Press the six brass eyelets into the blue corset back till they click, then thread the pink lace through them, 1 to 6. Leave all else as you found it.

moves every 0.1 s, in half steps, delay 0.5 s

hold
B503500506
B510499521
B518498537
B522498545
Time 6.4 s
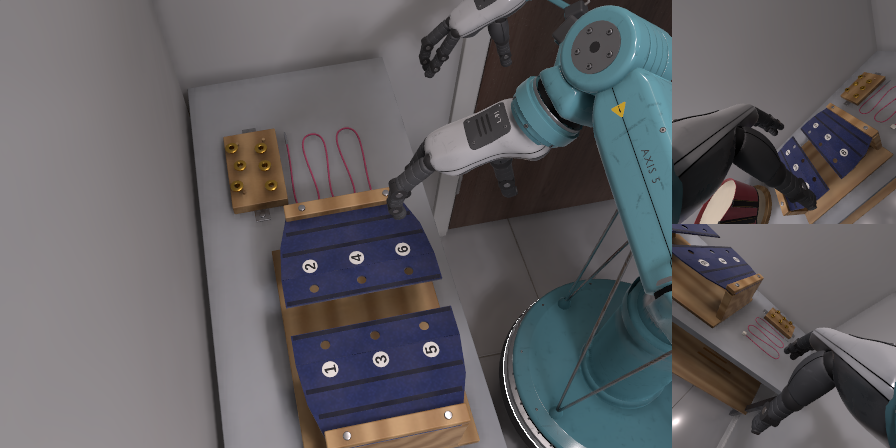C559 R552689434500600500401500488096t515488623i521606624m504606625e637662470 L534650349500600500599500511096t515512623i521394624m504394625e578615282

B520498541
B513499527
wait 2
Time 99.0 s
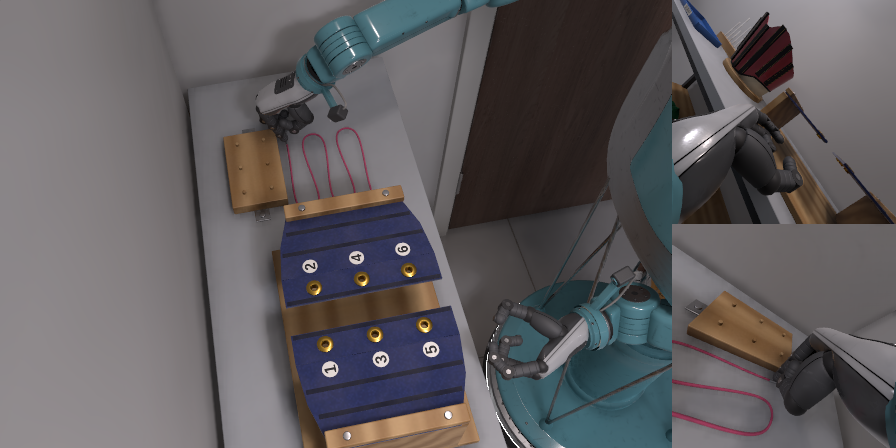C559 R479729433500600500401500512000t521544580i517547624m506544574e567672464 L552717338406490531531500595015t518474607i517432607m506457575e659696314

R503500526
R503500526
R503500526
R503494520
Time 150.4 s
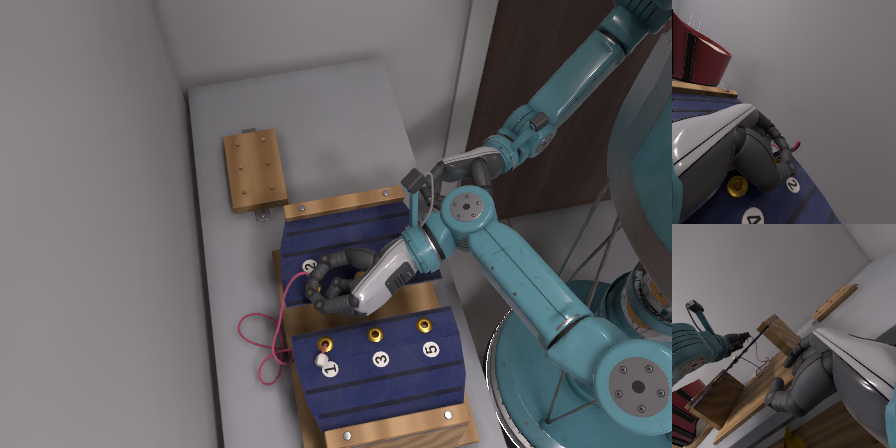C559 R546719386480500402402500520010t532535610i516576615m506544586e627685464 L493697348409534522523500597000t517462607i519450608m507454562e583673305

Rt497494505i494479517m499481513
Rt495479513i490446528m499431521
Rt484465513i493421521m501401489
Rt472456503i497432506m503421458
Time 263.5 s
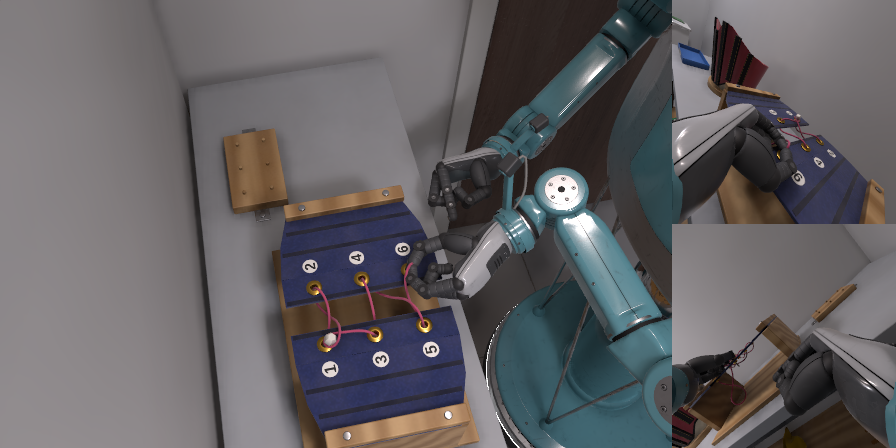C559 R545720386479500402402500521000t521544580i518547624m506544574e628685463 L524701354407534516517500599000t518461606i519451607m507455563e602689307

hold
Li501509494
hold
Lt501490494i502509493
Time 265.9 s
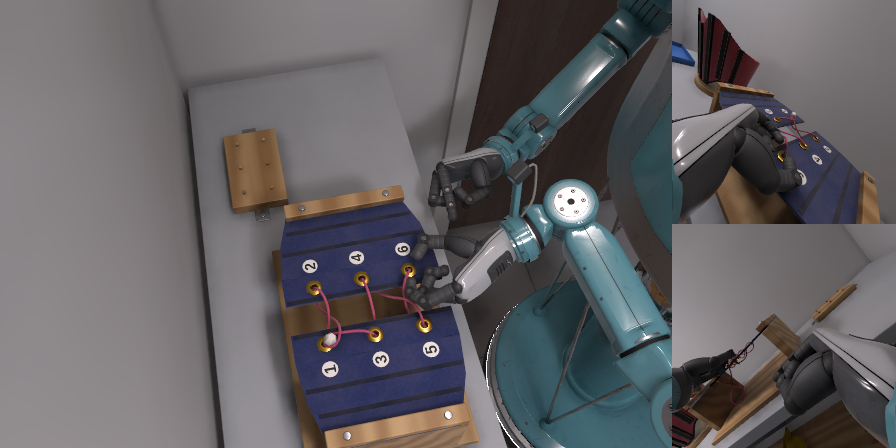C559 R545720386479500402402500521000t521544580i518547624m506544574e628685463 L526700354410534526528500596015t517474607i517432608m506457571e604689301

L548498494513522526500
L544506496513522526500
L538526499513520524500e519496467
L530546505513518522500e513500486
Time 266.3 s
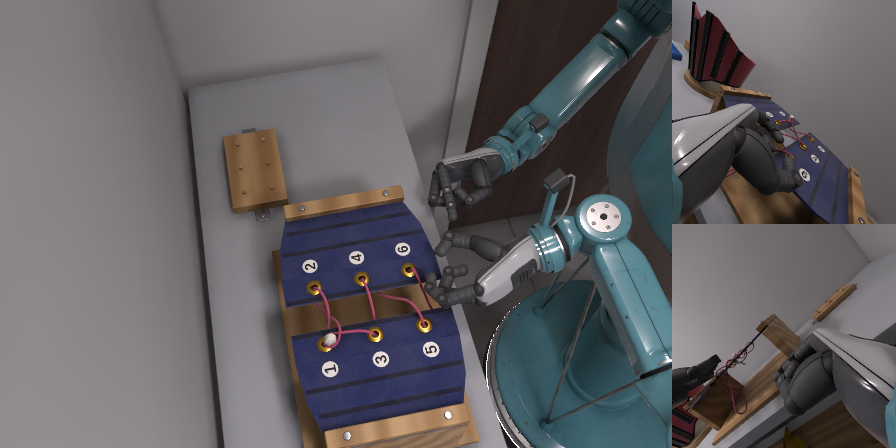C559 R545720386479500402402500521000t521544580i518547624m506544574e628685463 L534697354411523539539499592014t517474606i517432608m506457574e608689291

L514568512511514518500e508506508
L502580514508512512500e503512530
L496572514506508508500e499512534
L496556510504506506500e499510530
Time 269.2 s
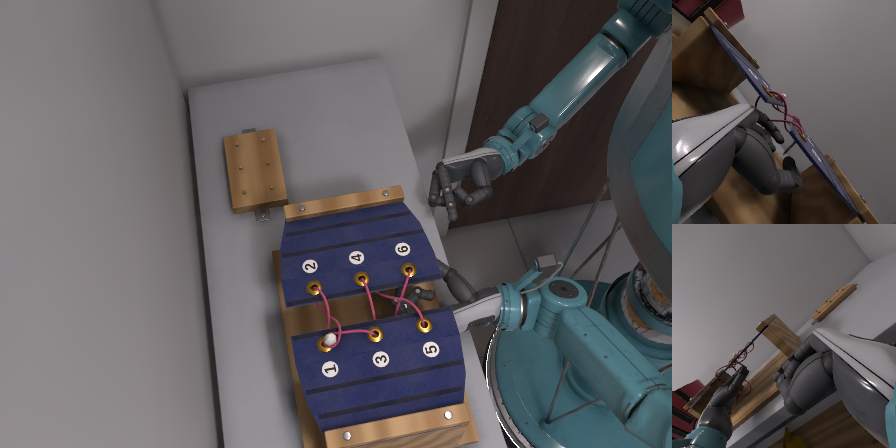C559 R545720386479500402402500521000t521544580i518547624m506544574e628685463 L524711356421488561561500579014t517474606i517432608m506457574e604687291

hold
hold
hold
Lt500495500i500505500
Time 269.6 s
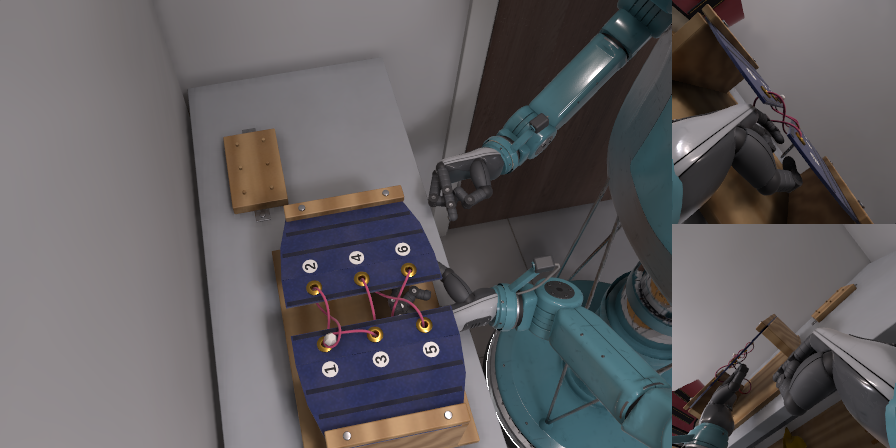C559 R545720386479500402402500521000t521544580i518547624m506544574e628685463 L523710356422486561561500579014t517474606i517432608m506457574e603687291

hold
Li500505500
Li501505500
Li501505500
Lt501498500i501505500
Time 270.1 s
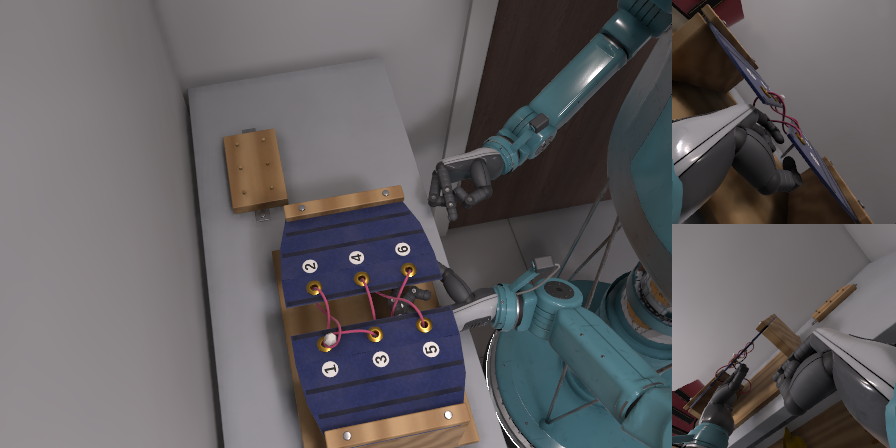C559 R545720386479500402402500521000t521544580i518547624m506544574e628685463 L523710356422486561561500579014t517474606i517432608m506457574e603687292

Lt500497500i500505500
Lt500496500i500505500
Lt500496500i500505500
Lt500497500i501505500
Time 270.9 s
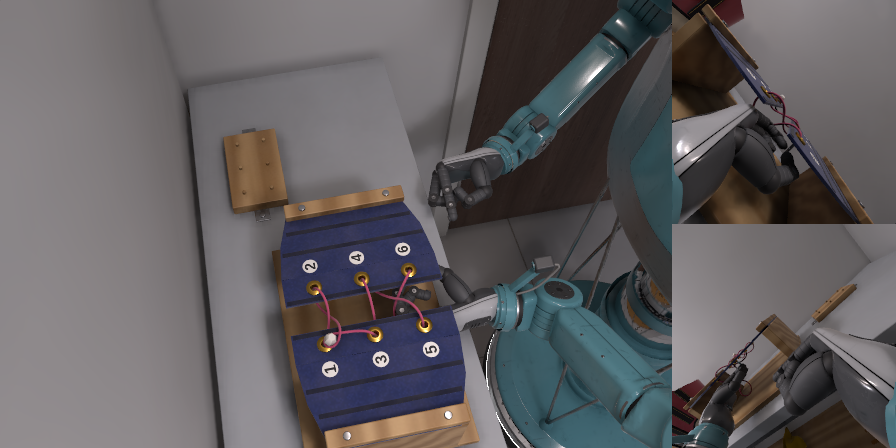C559 R545720386479500402402500521000t521544580i518547624m506544574e628685463 L523710356422486561561500579000t517465607i519445608m506457574e603687292

Lt502487492i503513491m500500497
Lt502482489i504516488
L502502500500500498500m500500497
L502504498498500496500m500500497
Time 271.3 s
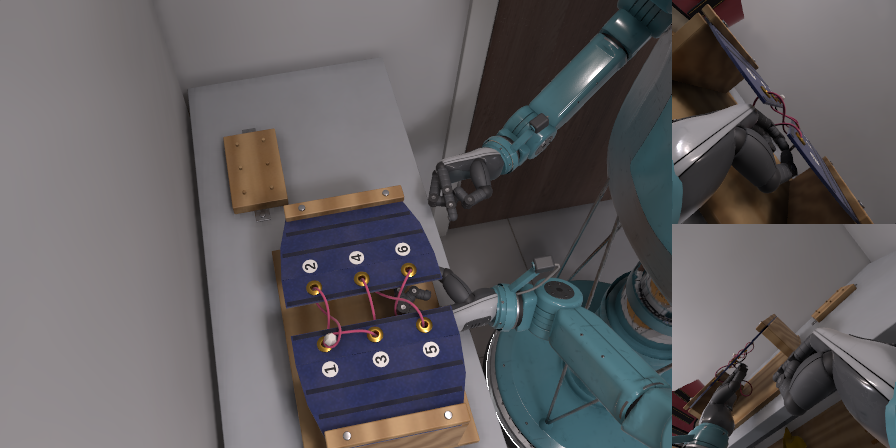C559 R545720386479500402402500521000t521544580i518547624m506544574e628685463 L523710356422486561561500579000t518463608i519449609m506457574e603687292

L504508498496500496500m500500497
L506508496496500494500m500500497
L512512496494500492500
L522516495492500490500m500500497
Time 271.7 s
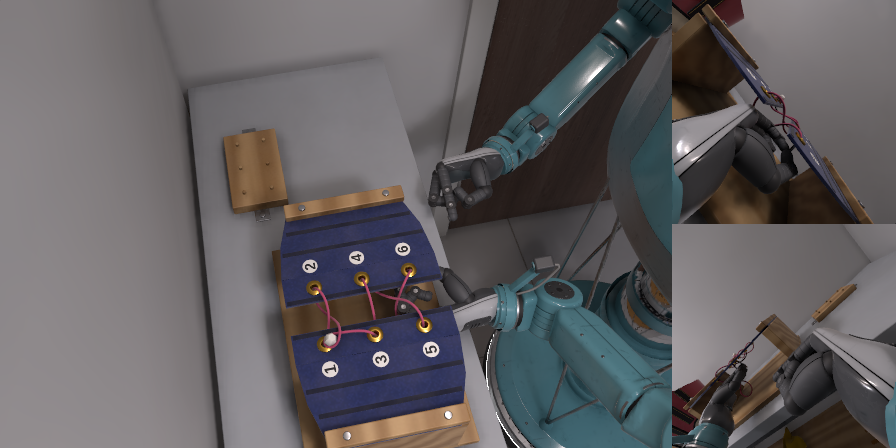C559 R545720386479500402402500521000t521544580i518547624m506544574e628685463 L523710356422486561561500579000t518463607i519450608m506457571e604687291

L536520491490500486500
L549524484487500480500m500500497e525500465
L561526468485498481500e532498455
L568524450487494484500e542498448
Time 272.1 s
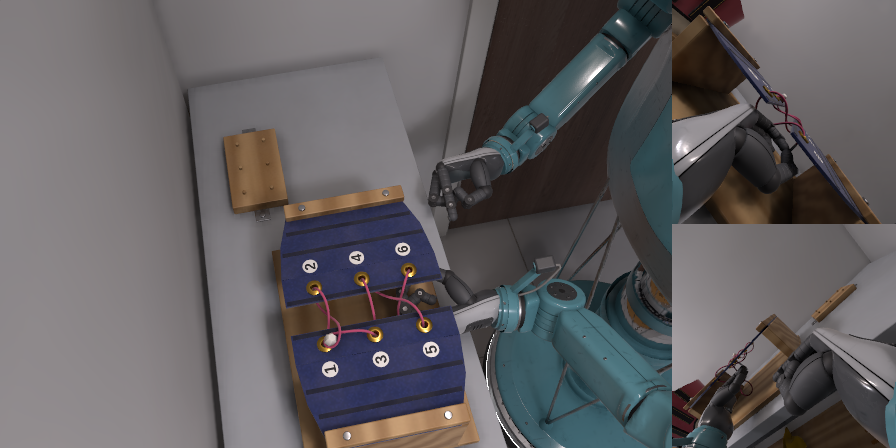C559 R545720386479500402402500521000t521544580i518547624m506544574e628685463 L524712355421491561561500579000t518463607i519450608m507456568e605687290

L568524434490490486500m500499499e548496444
L559526424492490486500e544490444
L544528430490494486500e534484451
L526528447489496484500
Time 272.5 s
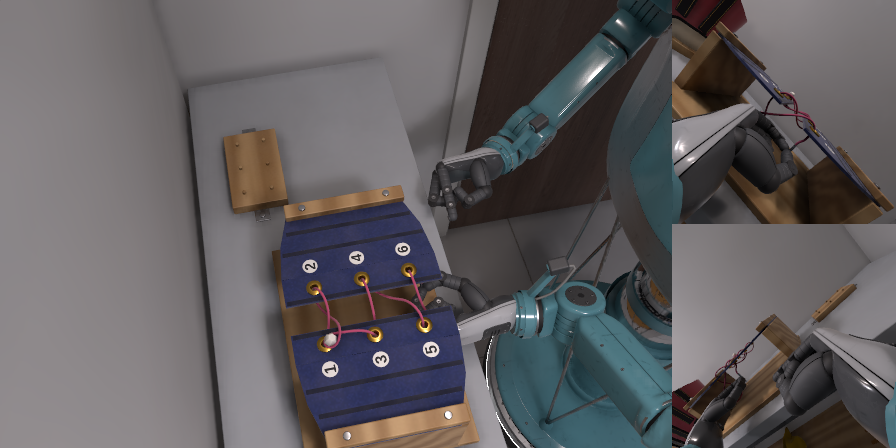C559 R545720386479500402402500521000t521544580i518547624m506544574e628685463 L532716352421505561561499579000t518463607i519450608m507456565e610687283

L513524464489498484500
L505522474492500486500
L501514484494500492500
L500506492
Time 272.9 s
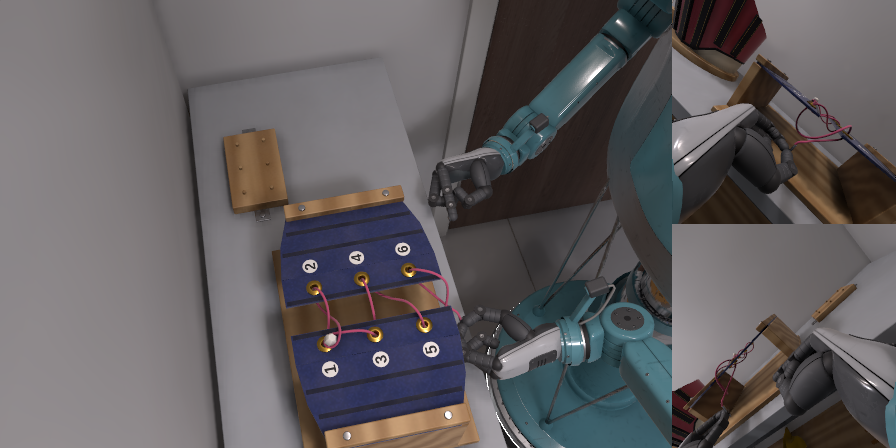C559 R545720386479500402402500521000t521544580i518547624m506544574e628685463 L545722338419518555556499583000t518463607i519450608m507455563e619685271

hold
L500500500
hold
hold
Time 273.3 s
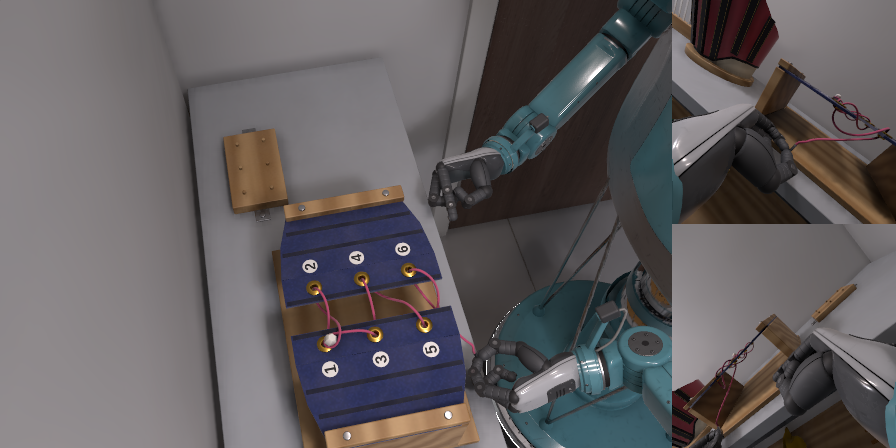C559 R545720386479500402402500521000t521544580i518547624m506544574e628685463 L548727331420529553555500583000t518463607i519450608m507455563e621684268

Lt501486492i503512491
Lt500495497i501505497
Lt500501500i500499500
Lt500502500
Lt500502500i500498501
Lt500503500i499497501
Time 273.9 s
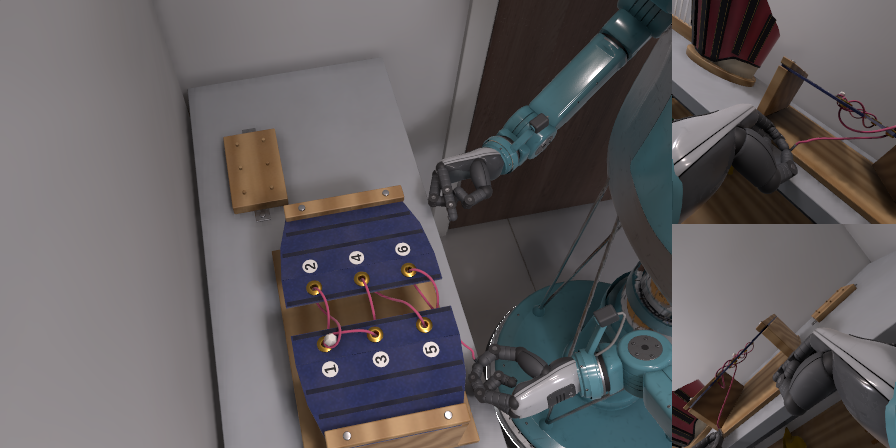C559 R545720386479500402402500521000t521544580i518547624m506544574e628685463 L548728330421531552555500584000t518463607i519450608m507455563e621683267

Lt500506500i499490500m500501504
Lt499510500i498486499m500500506
Lt499514501i499486499m500501507
Lt498512500i498486499m499500506
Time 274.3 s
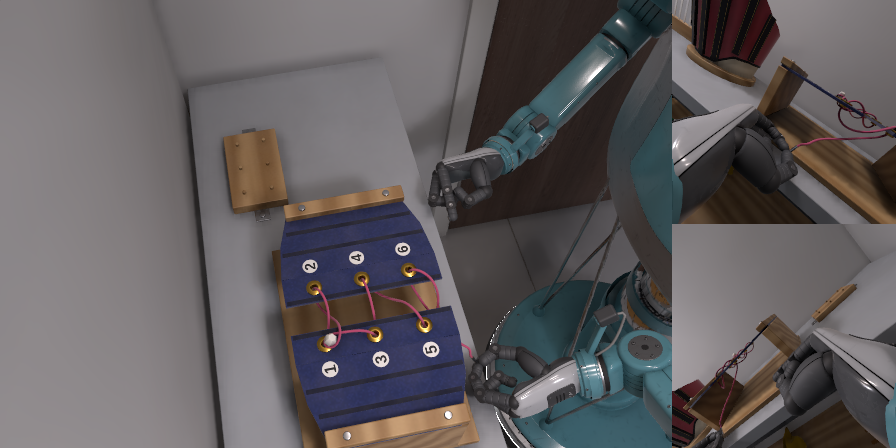C559 R545720386479500402402500521000t521544580i518547624m506544574e628685463 L548728330421531552555500584000t518464607i519449608m507455563e621683267

Lm499500505
Lt499501499m500500503
L502498500t500499499
L512492494502502502500i500499500
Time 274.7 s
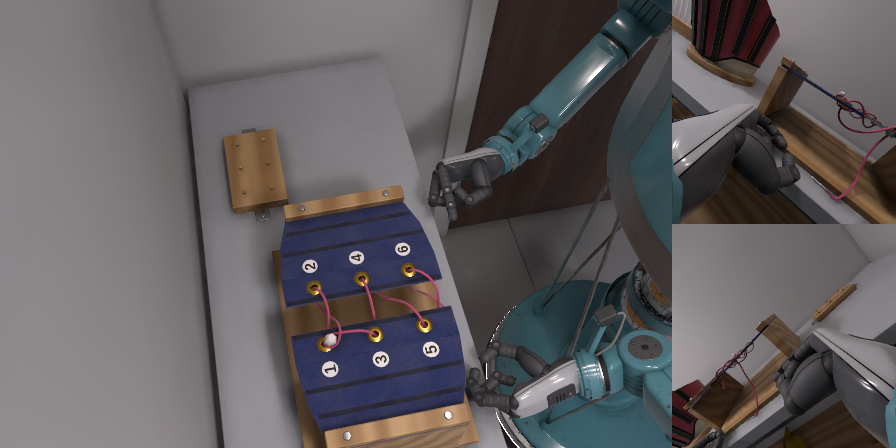C559 R545720386479500402402500521000t521544580i518547624m506544574e628685463 L548728330421531552555500583011t517473607i518437608m507456568e621683267

L524484487502502504500
L535474483504502506500
L545466478506502508500
L555456470506504510500e532470455
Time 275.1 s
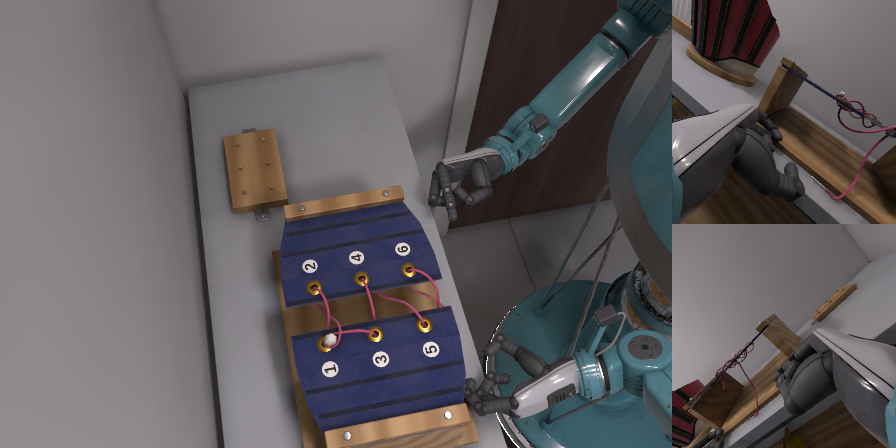C559 R545720386479500402402500521000t521544580i518547624m506544574e628685463 L548728330421531552555500583025t516481607i516426607m506456574e621683267

L559448464506506510500
L554440456508510510500
L548436452506514508500
L540436451506516508500
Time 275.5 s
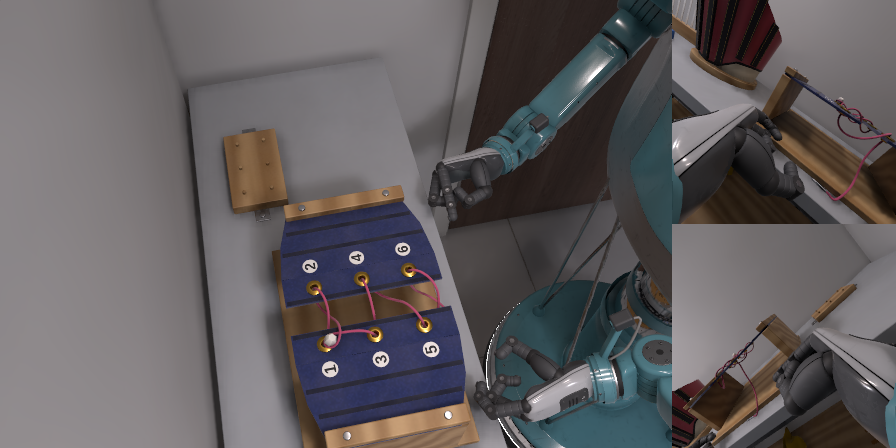C559 R545720386479500402402500521000t521544580i518547624m506544574e628685463 L552725328420528554556500583024t516480606i516426608m506457574e624682264

L532442455506514508500
L527452463504512506500
L521464473502508504500
L512480486
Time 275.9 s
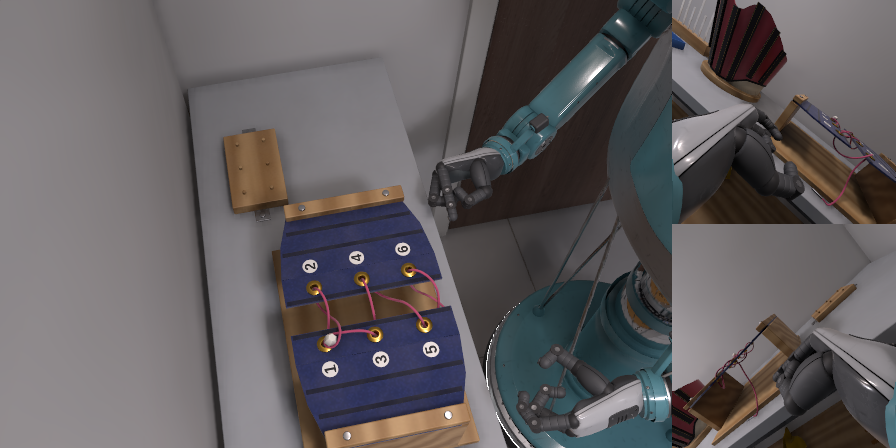C559 R545720386479500402402500521000t521544580i518547624m506544574e628685463 L565712319422520559561499580024t516481606i516425608m506457574e634670250

L504492496502502502500
hold
hold
R522486505
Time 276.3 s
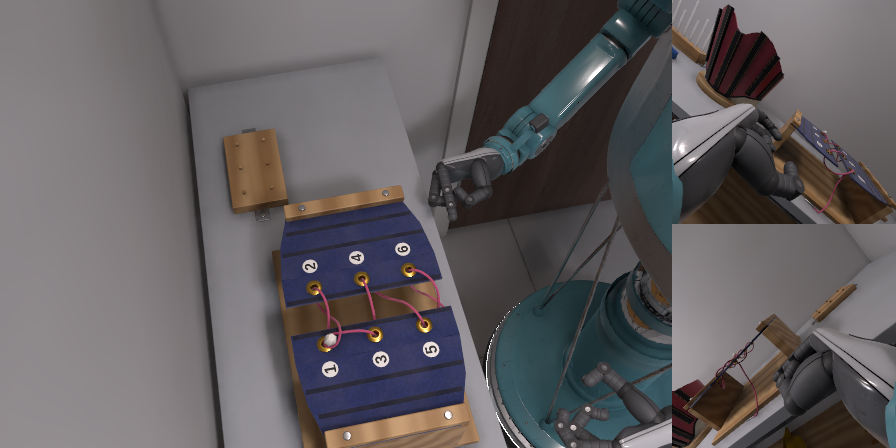C559 R545720386479500402402500521000t521544580i518547624m506544574e628685463 L571702312427515567567499574024t516481606i516425608m506457574e640659242

R542470509
R554464510 L500500500
R550466510
R530480507
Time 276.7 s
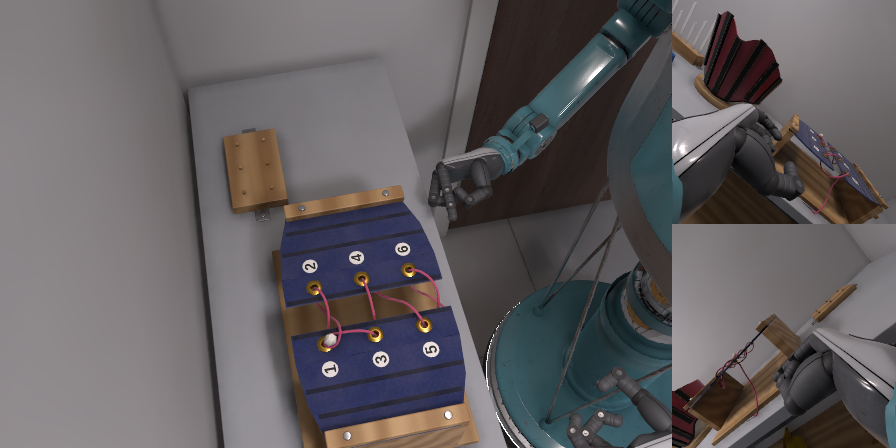C559 R545720386479500402402500521000t521544580i518547624m506544574e628685463 L573699310428514568569499573024t516481606i516425608m506457574e642656240

R510492502
hold
hold
R500500500
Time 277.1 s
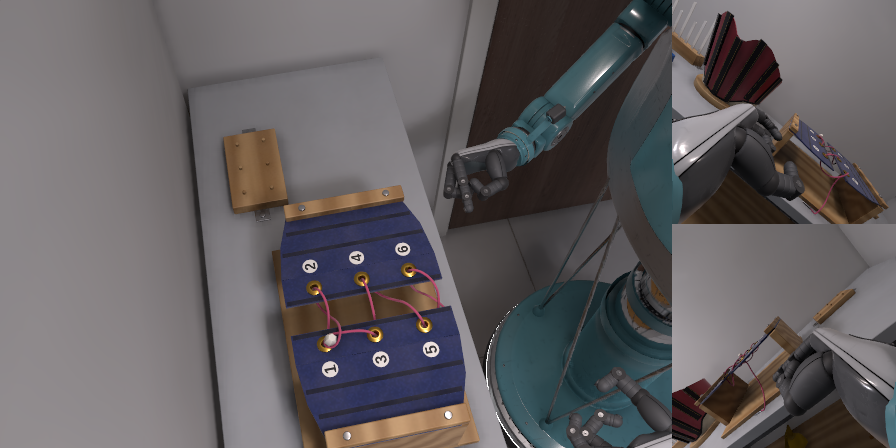C559 R554714388479500402402500521000t521544580i518547624m506544574e637679466 L573699310428514568569500573024t516481606i516425608m506457574e642656240

Rt500500502i499504501m500500501
Rt499499515i499518504m499501511
Rt497483537i497538504m498512532
Rt495455541i501548501m498541546
Rt495449526i505543496m499554537
Ri504524496m499544517
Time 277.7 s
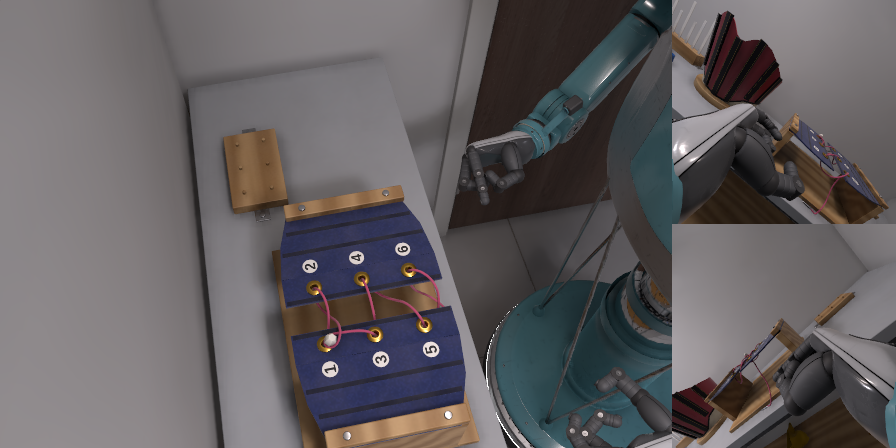C559 R556712388479500402402500521000t521544580i518547624m506544574e638678467 L573699310428514568569500573024t516481606i516425608m506457574e642656240

Rt499481498i503512497m500524502
Rm500513499
Rm500507500
hold
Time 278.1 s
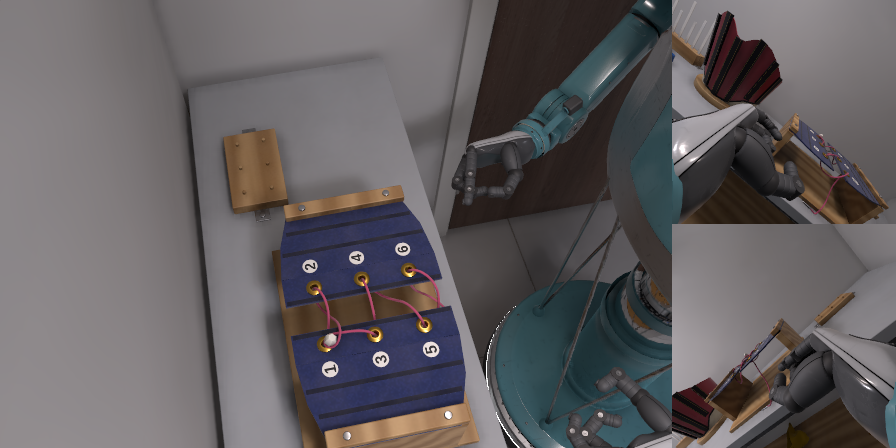C559 R556712388479500402402500521046t517517623i516588628m504567617e638678467 L573699310428514568569500573024t516481606i516425608m506457574e642656240

hold
hold
hold
hold
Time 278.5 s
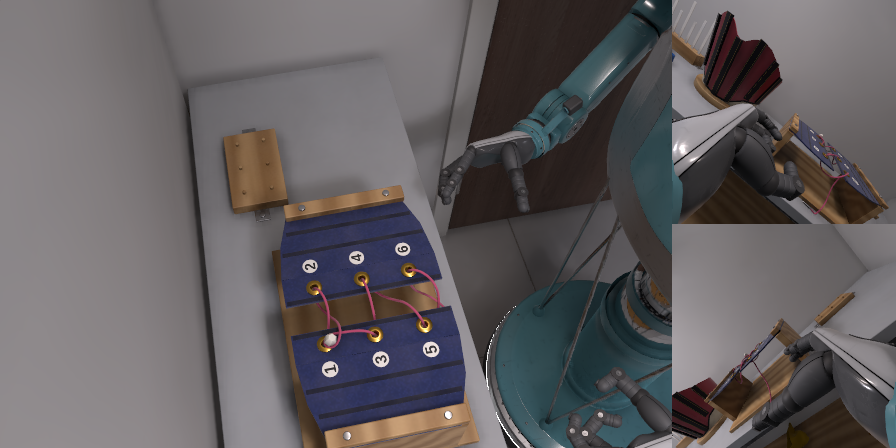C559 R556712388479500402402500521096t515488623i521605624m504604625e638678467 L573699310428514568569500573024t516481606i516425608m506457574e642656240

hold
hold
hold
hold
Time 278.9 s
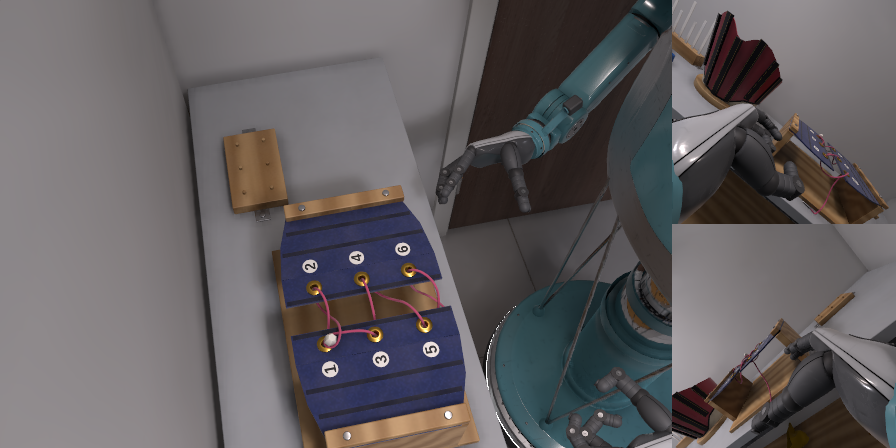C559 R556712388479500402402500521096t515488623i521606624m504606625e638678467 L573699310428514568569500573024t516480606i516425608m506457574e642656240

hold
hold
hold
hold
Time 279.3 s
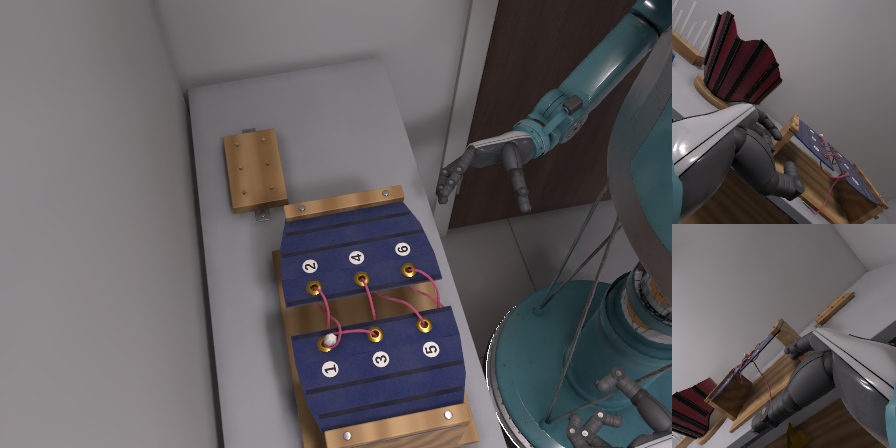C559 R556712388479500402402500521096t515488623i521606624m504606625e638678467 L573699310428514568569500573024t516481606i516425608m506457574e642656240

done
